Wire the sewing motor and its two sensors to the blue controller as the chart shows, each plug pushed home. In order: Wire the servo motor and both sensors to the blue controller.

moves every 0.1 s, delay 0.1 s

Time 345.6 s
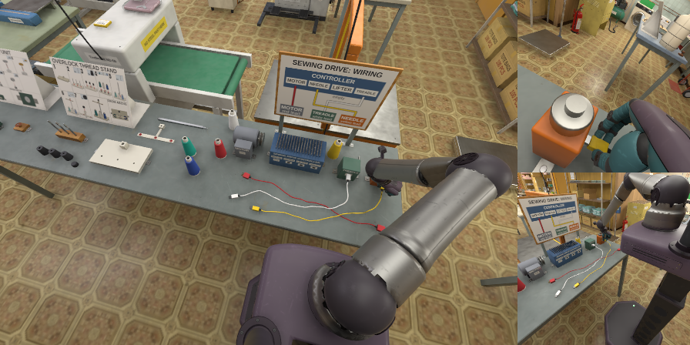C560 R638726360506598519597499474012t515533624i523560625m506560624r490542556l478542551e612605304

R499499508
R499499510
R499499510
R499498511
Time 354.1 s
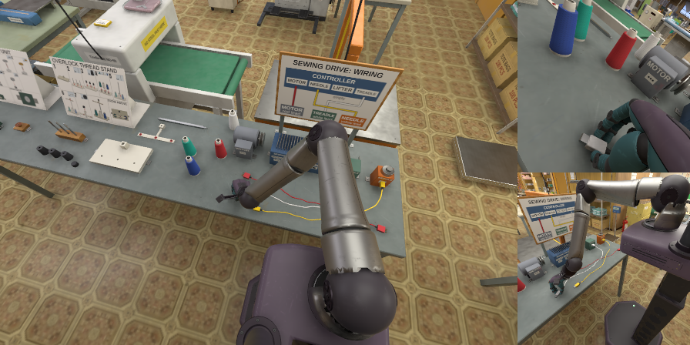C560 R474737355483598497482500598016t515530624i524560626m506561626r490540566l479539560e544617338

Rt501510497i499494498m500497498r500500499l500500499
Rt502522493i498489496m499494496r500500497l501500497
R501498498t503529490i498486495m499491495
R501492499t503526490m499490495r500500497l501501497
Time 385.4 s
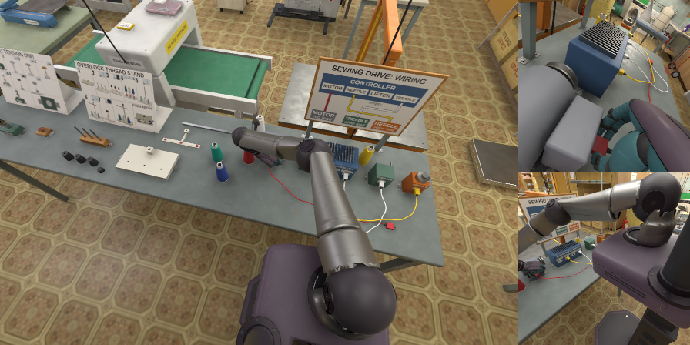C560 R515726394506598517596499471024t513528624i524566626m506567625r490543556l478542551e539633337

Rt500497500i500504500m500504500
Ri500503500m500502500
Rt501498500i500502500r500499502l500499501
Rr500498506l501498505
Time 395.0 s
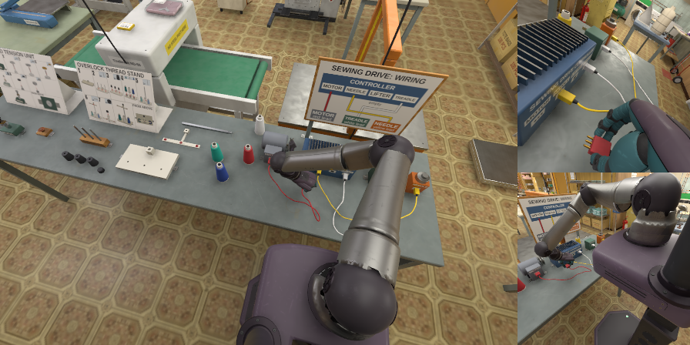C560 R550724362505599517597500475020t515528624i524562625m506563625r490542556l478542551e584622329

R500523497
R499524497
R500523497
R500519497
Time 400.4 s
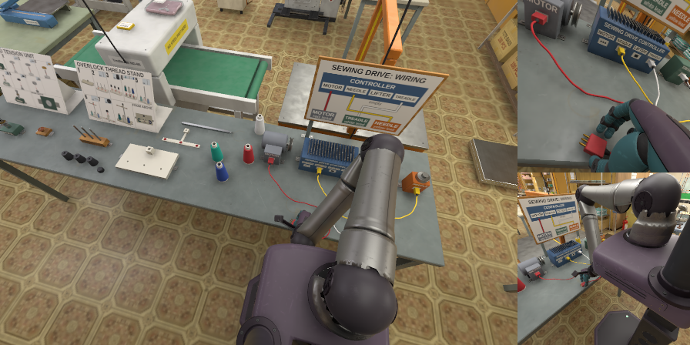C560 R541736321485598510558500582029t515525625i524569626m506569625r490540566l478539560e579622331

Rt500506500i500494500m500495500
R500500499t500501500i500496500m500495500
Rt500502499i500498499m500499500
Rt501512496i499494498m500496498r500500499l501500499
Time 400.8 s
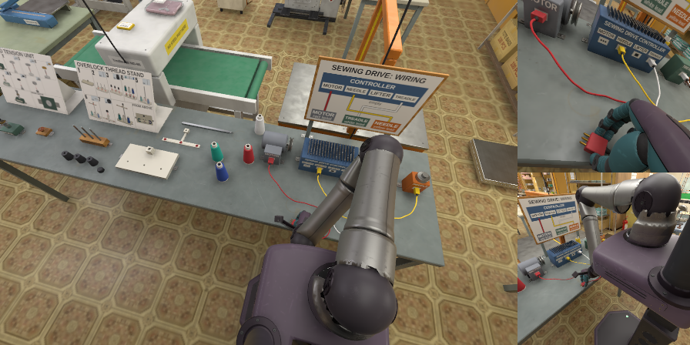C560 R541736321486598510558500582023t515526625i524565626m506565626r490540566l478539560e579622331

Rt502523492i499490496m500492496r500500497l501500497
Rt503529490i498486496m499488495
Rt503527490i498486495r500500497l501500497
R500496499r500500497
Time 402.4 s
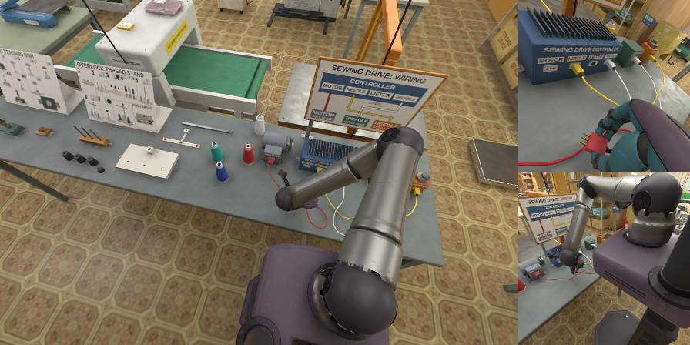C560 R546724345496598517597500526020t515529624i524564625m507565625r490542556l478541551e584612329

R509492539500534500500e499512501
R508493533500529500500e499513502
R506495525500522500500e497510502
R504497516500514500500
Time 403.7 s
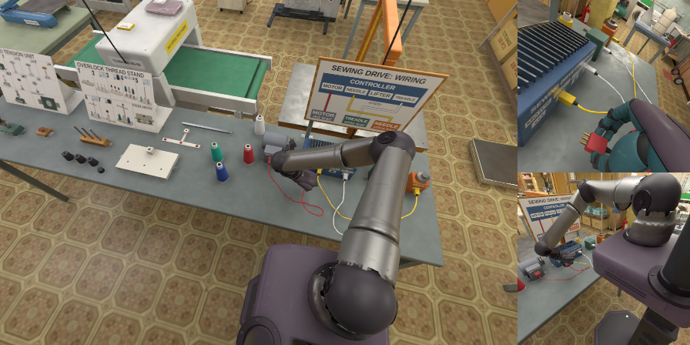C560 R551721364505598517597500475020t515529624i524564625m507565625r490543556l478542551e582617330

R508507530501502500500
R508510530501502500500
R507511528501503500500
R506508521
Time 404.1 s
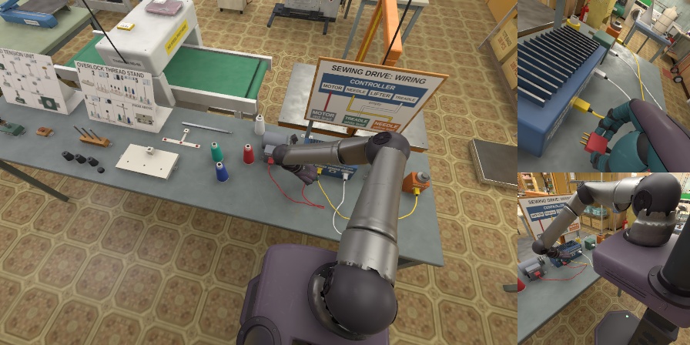C560 R553724373505598517596500473020t515529624i524564625m507565625r490543556l478542551e579620331

R505505515
hold
R501501503
hold
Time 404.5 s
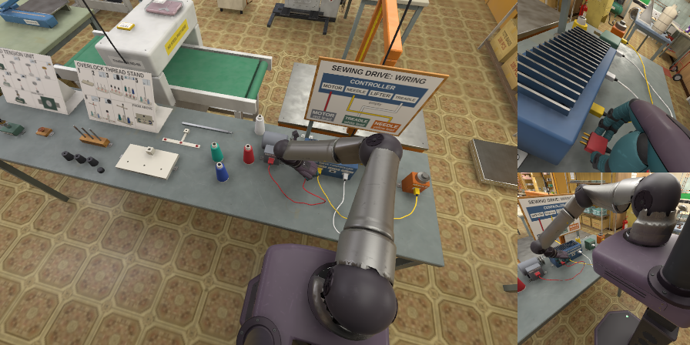C560 R555726378505598517596500471020t515529624i524564625m507565625r490543556l478542551e578621331

hold
hold
R501499501501500499500
R501499504502499499500
R502499506
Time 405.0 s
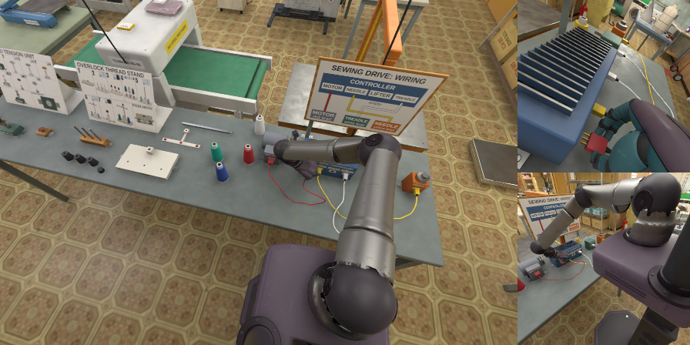C560 R555726379506598518596499471020t515529624i524564625m507565625r490543556l478542551e577621332

R502499507
R502499507
R502499506
R502499507
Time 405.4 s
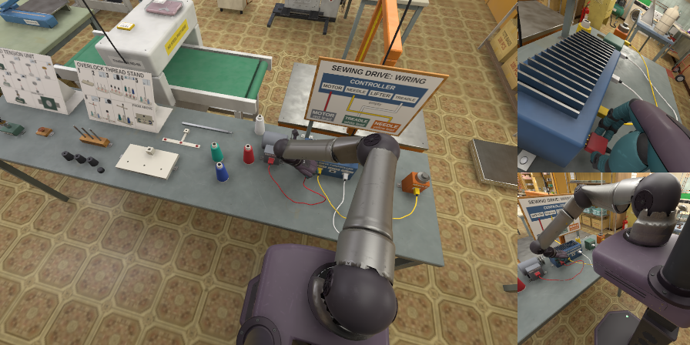C560 R555726381506598519596499472020t515530624i524564625m507565625r490543556l478542551e576622332

R502499507
R502499508
R502499509t506526491m499487495
R501499510
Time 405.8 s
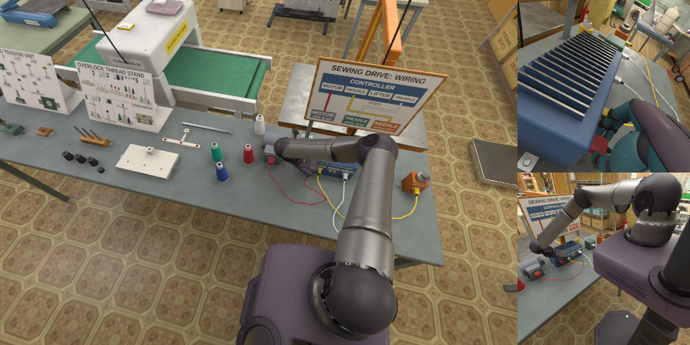C560 R556726383506598518596499472020t514530624i524564625m506565625r490543556l478542551e576622333

R501499510
R501498510
R501499507
R501499504
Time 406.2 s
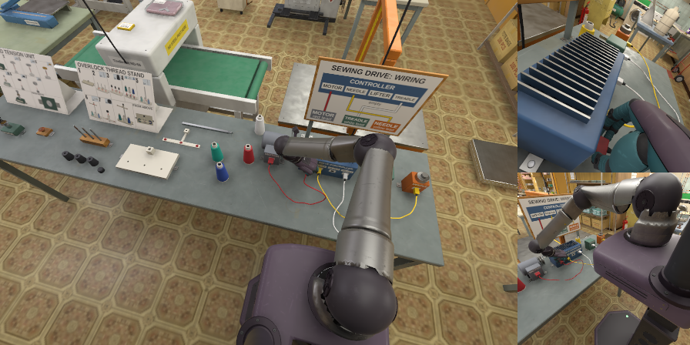C560 R556726384506598518596499472020t514530624i524564625m506565625r490543556l478542551e575622333

R500499500
R500499498t504526490m500488495
R500499498
R501499498
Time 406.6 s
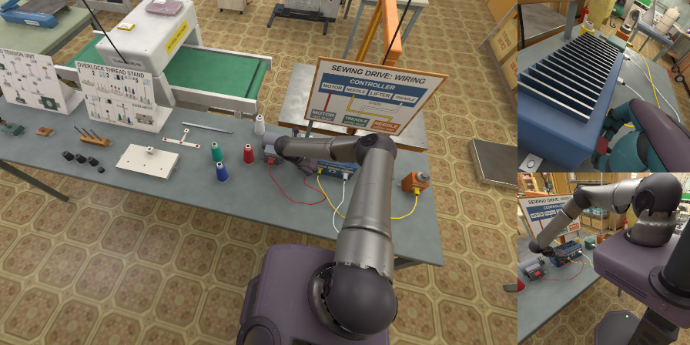C560 R556726384506598519596499472020t514530624i524564625m506565625r490543556l478542551e576622332

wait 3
Rt501514496i499493498m500494498
Rt499500500i499500500m500499500
Rt500498500i500502500m500502500
Rt500496500i500504500m500504500
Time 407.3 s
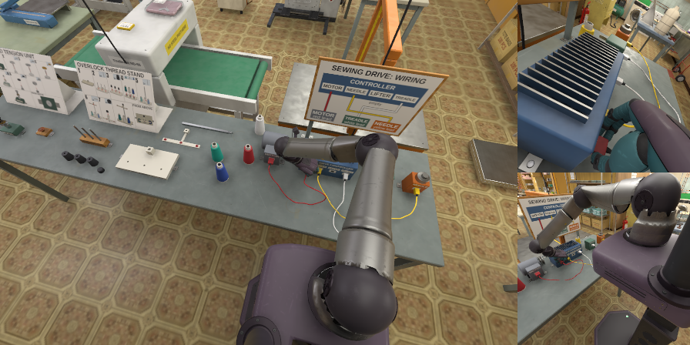C560 R556726383506598519596499472023t514528624i523565626m506566625r490543556l478542551e576622332

Rt501495500i500505500m500506500r500499502l500499501
Rm500504500r501497503l501498505
Rt501498500m500501500r500498506l500499503
Rr500499504l501498504
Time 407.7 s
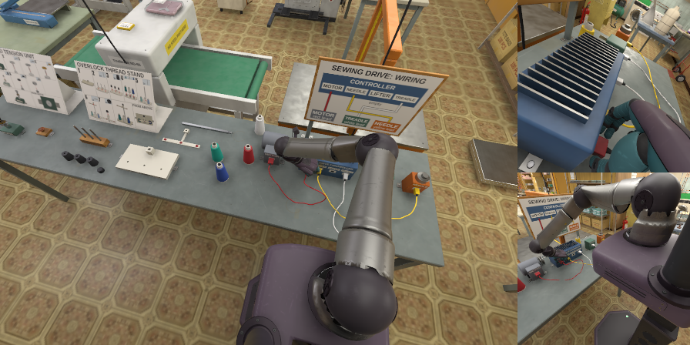C560 R556726383506598519596499472032t515523624i524570626m506571625r490541558l478541553e576622332

R500496498l501498503
R499490496r500500502l501499503
R498479490t500497500i500503500m500503500r500500502e509488497
R497468482r500500502l500500502
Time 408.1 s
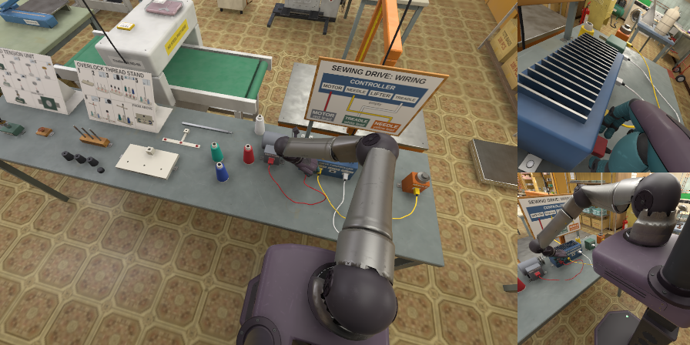C560 R556724383506598519596499472033t515523624i524571626m506571625r490540563l479539558e577620332

R493460469500500501500t500494500i500506500m500506500r500500502
R490457455r500500502
R486458443t500490500i500510500m500510500r500500502
R485460435t500488500i500512500m500512500e518470488
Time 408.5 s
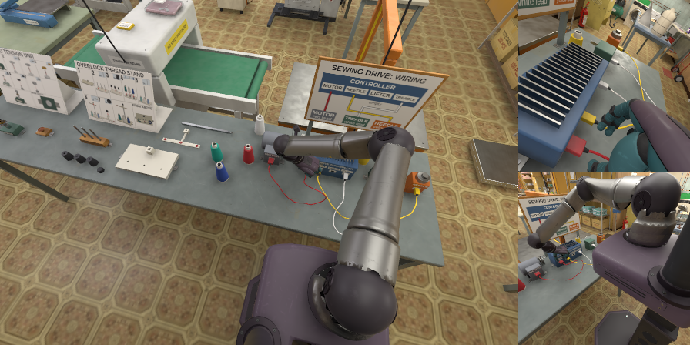C560 R553712373505598520596500472045t515517624i524577626m506577625r490540565l478539559e583609329

R484461433
R484462432
R485464436
R487467441e504481493
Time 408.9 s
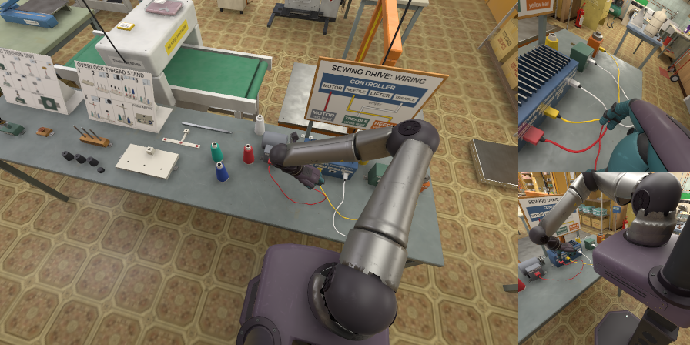C560 R548701354505598520596500472066t515506624i524588626m506588625r490540566l478539559e587602326

R489473452e502486495
R492480464e499487497
R495488477e495487499
R497494487e495490500
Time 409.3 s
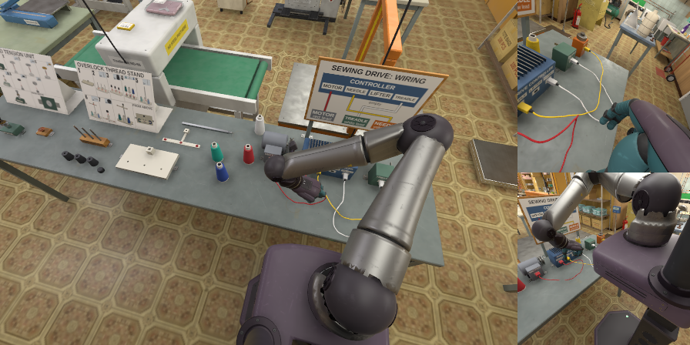C560 R544691337506598520596500472067t515506624i524588626m506588625r490540566l478539559e587595324

hold
hold
R500499499
hold
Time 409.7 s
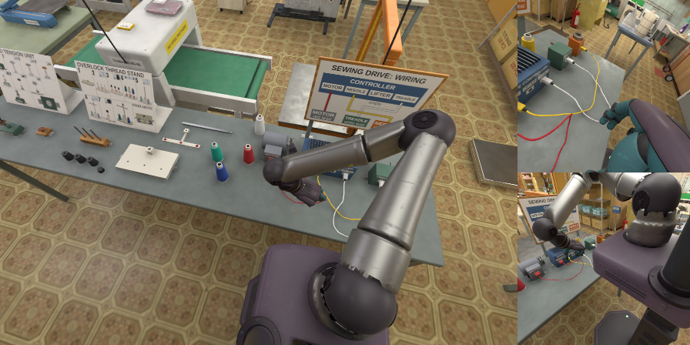C560 R543690335506598519596500472067t515506624i524588626m506588625r490540566l478539559e586594324

hold
hold
hold
hold
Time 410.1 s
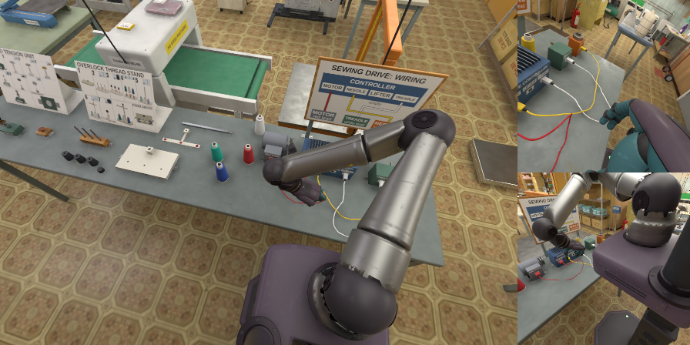C560 R543690335506598519596500472067t515506624i524588626m506588625r490540566l478539559e586594324

hold
hold
hold
hold
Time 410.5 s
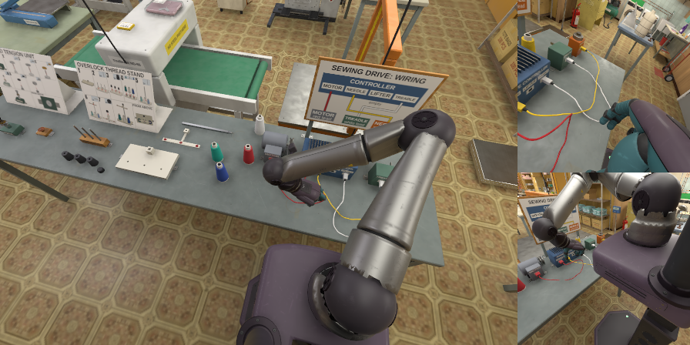C560 R543690335506598519596500472067t515506624i524588626m506588625r490540566l478539559e586594324

done
